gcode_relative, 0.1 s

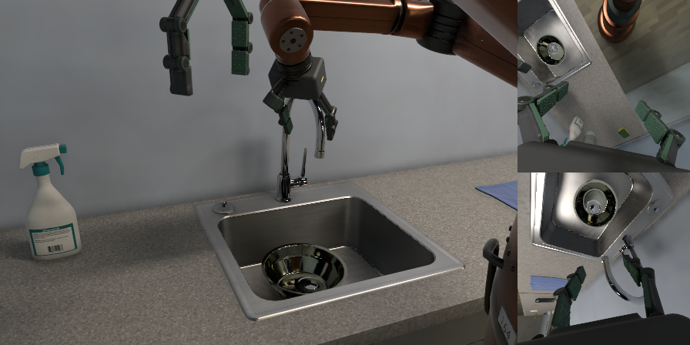R 554 -397 1216, 0 -57 -82, 100 0 0, 85. L 569 -27 1377, 0 0 -100, 0 100 0, 138. Camera 282 458 1489, 38 -84 -39, -91 -42 1

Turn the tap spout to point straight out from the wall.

M2
